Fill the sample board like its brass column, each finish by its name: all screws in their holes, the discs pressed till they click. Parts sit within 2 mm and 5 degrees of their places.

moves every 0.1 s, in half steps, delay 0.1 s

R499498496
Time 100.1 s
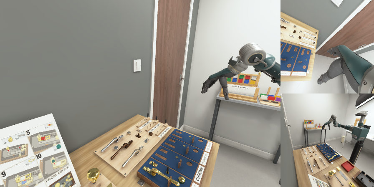C518 R594549403499600500447500585096t515488623i521606624m504606625r487607622l472604602e681538379

R500496497
R500486497e500490500
R500474497e500476500
R499462496e500464500
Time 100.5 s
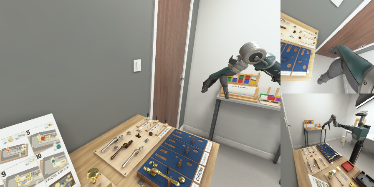C518 R594546403499600500447500585096t515488623i521606624m504606625r487607622l472604602e681535379

R499452496e497458500
R499450496e497458500
R499456496e498460501
R497456497e500458500
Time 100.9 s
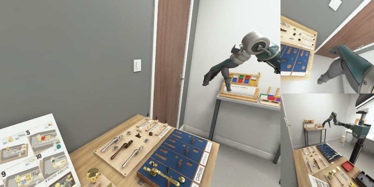C518 R594536403499600500447500585096t515488623i521606624m504606625r487607622l472604602e681526379

R499458498e500460500
R500462497e500464500
R499464496e500466500
R499462496e500466500
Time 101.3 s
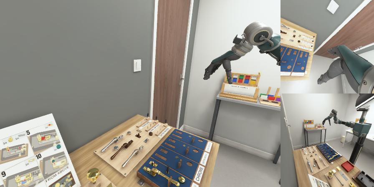C518 R594528403499600500447500585096t515488623i521606624m504606625r487607622l472604602e681518379

R499462496e500466500
R500466497e501468502
R500462497e501464502
R499456496e501458502
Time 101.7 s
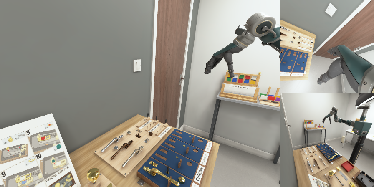C518 R594520403499600500447500585096t515488623i521606624m504606625r487607622l472604602e681510379

R499454496e500454500
R499456496e500456500
R500456497e500458500
R499460496e500462500
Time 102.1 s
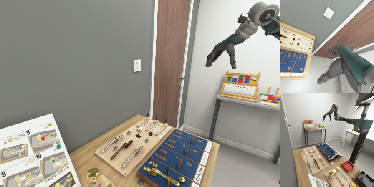C518 R594511403499600500447500585096t515488623i521606624m504606625r487607622l472604602e681500379

R499472496e503468503
R499484496
hold
hold
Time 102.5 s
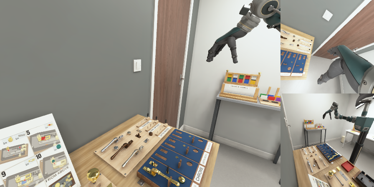C518 R594507403499600500447500585096t515488623i521606624m504606625r487607622l472604602e681496379

hold
R499498496
hold
B502501503
B508503510
B516506521
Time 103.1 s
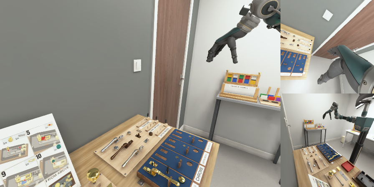C518 R593507403499600500446500584096t515488623i521606624m504606625r487607622l472604602e679496380

B525510532
B532513542
B538516550
B542518556
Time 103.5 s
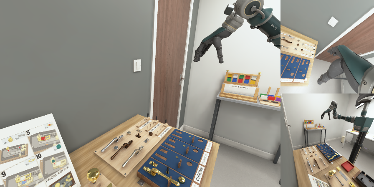C518 R569507403499600500438500579096t515488623i521606624m504606625r487607622l472604602e654496390

B545520559
B546521561
B546521562
B545520560
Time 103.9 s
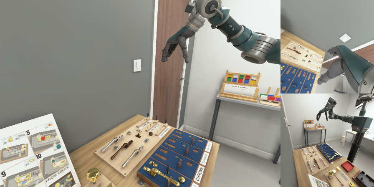C518 R527507396499600500425500567096t515488623i521606624m504606625r487607622l472604602e613496398

B542518557
B538516551
B532514544
B526511534
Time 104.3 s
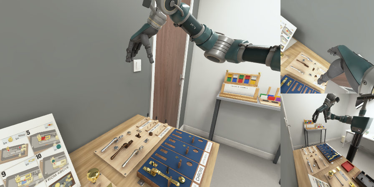C518 R491507384500600500416500554096t515488623i521606624m504606625r487607622l472604602e578496400

B519507525
B511504515
hold
hold
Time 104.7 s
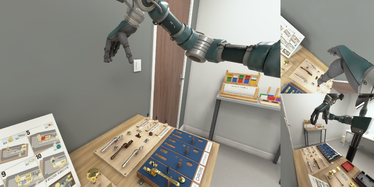C518 R477507377500600500412500548096t515488623i521606624m504606625r487607622l472604602e566496399

hold
hold
hold
hold
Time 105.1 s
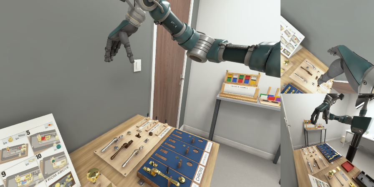C518 R478507377499600499412500548096t515488623i521606624m504606625r487607622l472604602e566496399

hold
hold
hold
hold
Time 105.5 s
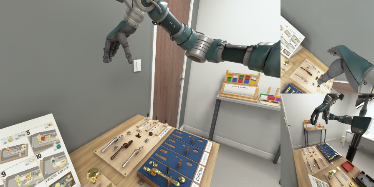C518 R477507377499600499412500548096t515488623i521606624m504606625r487607622l472604602e566496399

hold
Ri499500500m500496500
Ri497500500m500476497r500484501l500495502
Ri496500500m501449480r500456492l502471507
Ri495500500m502445456r502438465l506442491
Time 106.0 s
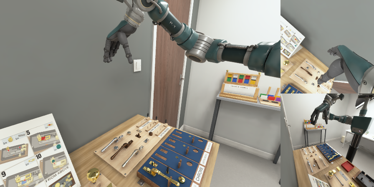C518 R477507377499600499412500548095t515488623i519606624m504590624r487597623l472600604e566496399

Rm502466457r503453448l507442463
Rm501488474r502479458l505468455
Rm501497492l501493470
Rm500499495l500500490
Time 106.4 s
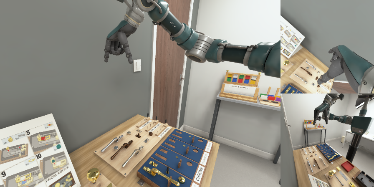C518 R477507377499600499412500548072t515488623i515605624m506544579r490540572l479538568e566496399

Rr500500498l501500498
Rr500500498l501500498
R501502494498500501500r500500498
R498504488493502504500r500500498l500500498
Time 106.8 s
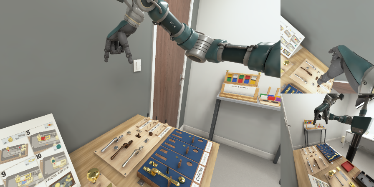C518 R477507377499600499412500548072t515488623i515605624m506543575r490540568l479539563e566496399

R498508481485502504500l500500498e507508505
R498512476477504506500e511504507
R497516468468506508500r500501499e516510510
R498516460459508510500l500500499e521518514
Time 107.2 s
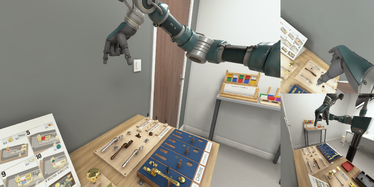C518 R476510373495599486413503550072t515488623i515605624m506543575r490539567l479539560e568498400

R498516453451510509500e521522514
R501514448442512508500e524518514
R503508443433518506500e531520516
R506500441423522504500e538524518
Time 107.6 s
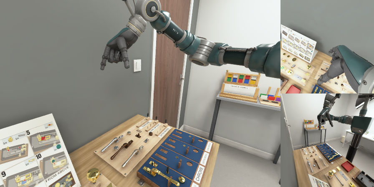C518 R476512362487586452417517553072t515488623i515605624m506543575r490540566l479539560e574502403

R508492444415526500500e537524516
R512482449407528494500e544526519
R513470459399532487500e548528518
R513462471391536481500e545530515
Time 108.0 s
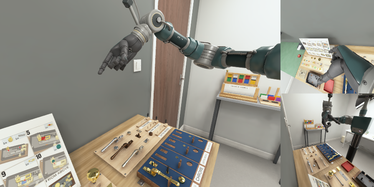C518 R477508350474542413428552546072t515488623i515605624m506543575r490540566l479539560e582507407

R511456488384540476500e550528514
R509456511379540469500e554526513
R507460533374542463500e559524512
R506468555369542457500e563522511
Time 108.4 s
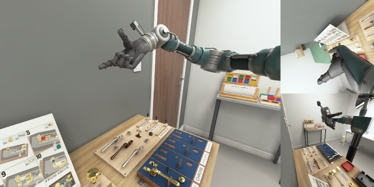C518 R478497350449472419450586502072t515488623i515605624m506543575r490540566l479539560e594511410

R505482576367542454500e563520508
R506500593365542452500e563520505
R510522603363542452500e558518502
R516546608362544455500
